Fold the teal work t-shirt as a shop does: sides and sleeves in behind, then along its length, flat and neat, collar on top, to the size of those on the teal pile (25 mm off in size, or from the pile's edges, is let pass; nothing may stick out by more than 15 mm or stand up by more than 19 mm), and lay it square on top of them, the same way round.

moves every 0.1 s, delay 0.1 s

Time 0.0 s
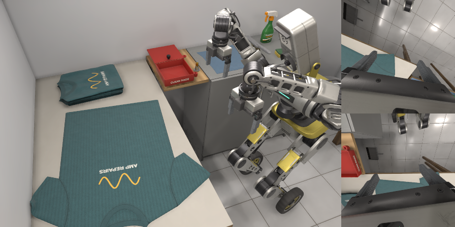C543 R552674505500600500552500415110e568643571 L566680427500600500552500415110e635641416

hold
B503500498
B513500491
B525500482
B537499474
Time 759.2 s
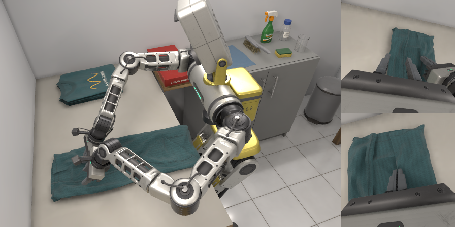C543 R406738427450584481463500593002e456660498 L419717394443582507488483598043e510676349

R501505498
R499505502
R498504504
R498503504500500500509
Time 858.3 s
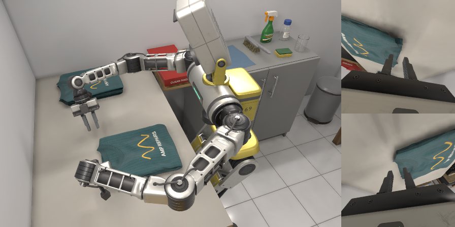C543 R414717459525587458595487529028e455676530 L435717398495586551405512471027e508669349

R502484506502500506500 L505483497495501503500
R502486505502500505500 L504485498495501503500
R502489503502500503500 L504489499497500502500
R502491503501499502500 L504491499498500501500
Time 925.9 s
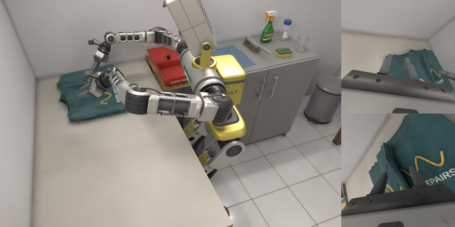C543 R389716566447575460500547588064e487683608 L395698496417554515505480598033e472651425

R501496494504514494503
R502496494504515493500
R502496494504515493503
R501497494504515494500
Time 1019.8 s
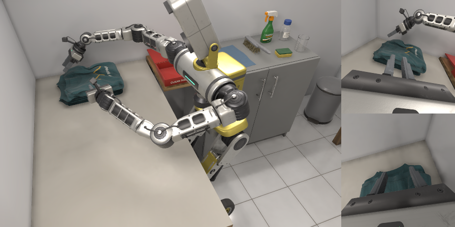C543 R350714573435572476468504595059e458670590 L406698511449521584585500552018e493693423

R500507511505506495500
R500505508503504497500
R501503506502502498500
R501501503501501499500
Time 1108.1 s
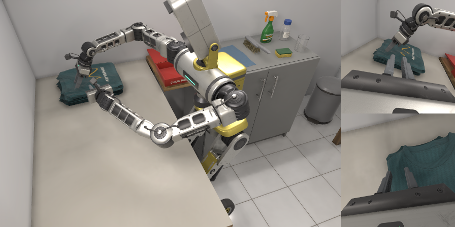C543 R373718541454587480461500592034e459668591 L406698511449521584585500552018e493692423

hold
hold
R498492503500500500510
R495482507501499499533
R491471512501499498500
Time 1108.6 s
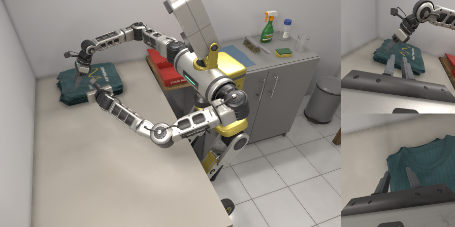C543 R372714542455587480460500592067e458667591 L406698511449521584585500552018e493692423

R488462517501499497523
R486460523501499497500
R485463524502498497509
R488472520
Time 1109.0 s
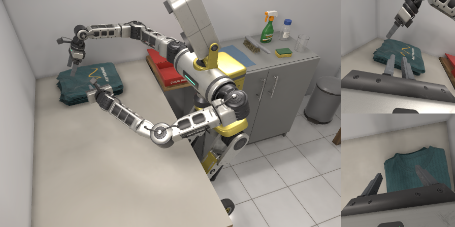C543 R366698551459589481458500591099e455664587 L406698511449521584585500552018e493692423

R492482514501499499500
R495492508
R498498503
hold
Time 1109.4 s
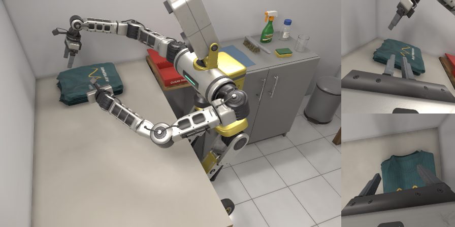C543 R364693555460590481457500590099e453663585 L406698511449521584585500552018e493692423

hold
R517500505
R535500511
R543500515
R540501513
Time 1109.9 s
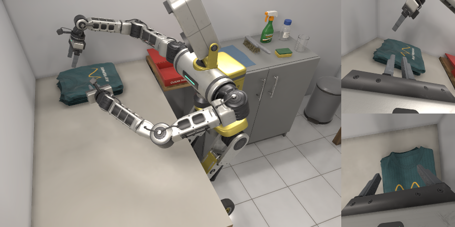C543 R374693558460590481457499590099e463665594 L406698511449521584586500552018e493692423

R524501507
R508500502
hold
hold
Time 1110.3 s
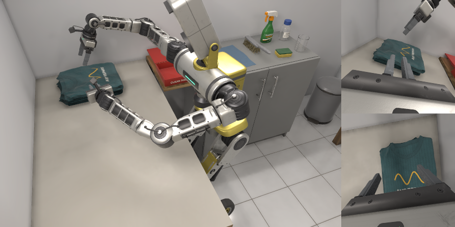C543 R383693561460590481457500590099e468666598 L406698511449521584585500552018e493692423

hold
R502508497501501497483
R505518494503501494460
R507531490505501490460
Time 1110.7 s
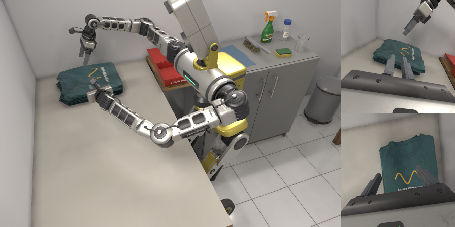C543 R384697560464592484458500591063e467666597 L406698511449521584585500552018e493692423

R509540488506501487460
R509545489506501487466
R507544490505501488488
R504535493504502491500
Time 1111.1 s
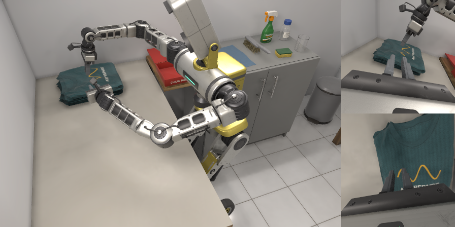C543 R387715555482598492459500591012e461667593 L406698511449521584585500552018e493692423

R502525497503501495500e492499493 Le500500500
R502524501501500498500
R501525502
R501523503
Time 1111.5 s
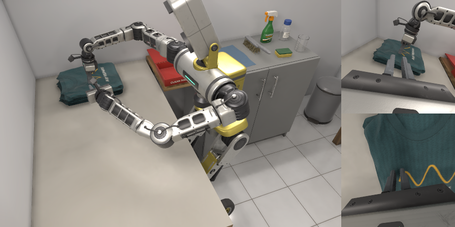C543 R388727555487599495460500592012e459667591 L406698511449521584585500552018e493692423

R500516501
R500510500
R500507501
R500507501
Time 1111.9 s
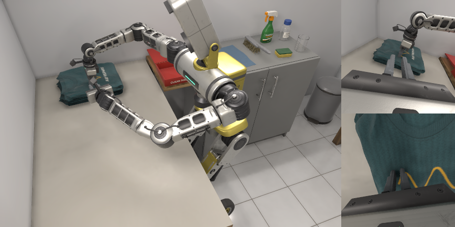C543 R388731555486599494460500592012e459668591 L406698511449521584585500552018e493692423

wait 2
R500503501
R500498501
R500493501
R500487501
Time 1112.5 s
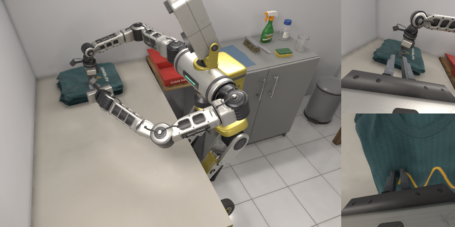C543 R388730555487599494460500592012e459668591 L406698511449521584585500552018e493692423

R500479500
R500475500500500500512
R500476501499500502500
R501476502498500504532
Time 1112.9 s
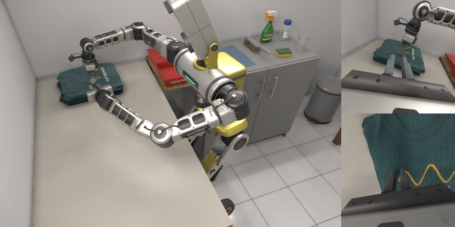C543 R388721555486599494460500592024e460667592 L406698511449521584585500552018e493692423

R503468506496499508500
R504459510495498511533
R506455515494498513500
R507458517494499513516
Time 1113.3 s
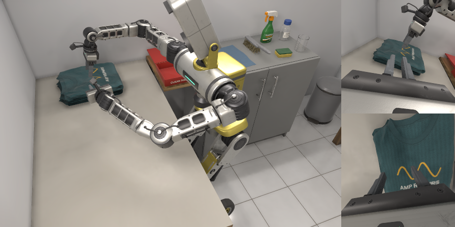C543 R389705558473596488458500591086e469666599 L406698511449521584586500552018e493692423

R507469515495499510500
R505480511497499506500
R502490506498500503500
R500497502499500501500
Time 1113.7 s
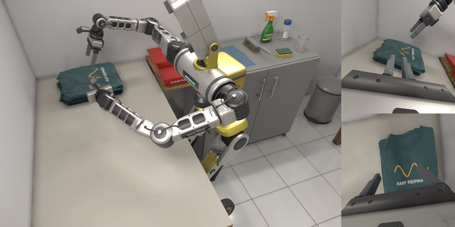C543 R392693564461590482457500590099e476667602 L406698511449521584585500552018e493692423

Re500503499
hold
hold
hold
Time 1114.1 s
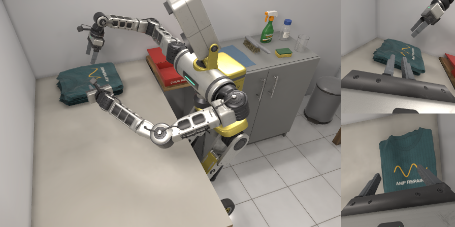C543 R392693564460590481457500590099e476668602 L406698511449521584585500552018e493693423

R517501506
R534501512e530509511
R541500515e536514512
R537500513
